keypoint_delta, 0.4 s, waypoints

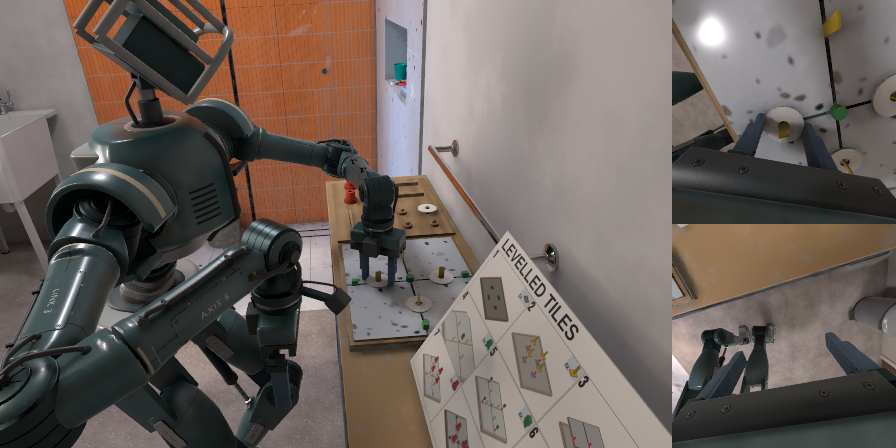R -98 506 520, -1 100 0, 1 0 -100, 110. L 64 597 881, 0 100 0, 89 0 -45, 51. Base. Camera 635, -2 46 89, 100 5 0

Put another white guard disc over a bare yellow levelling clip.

L500503500493499504507499496 B500500500
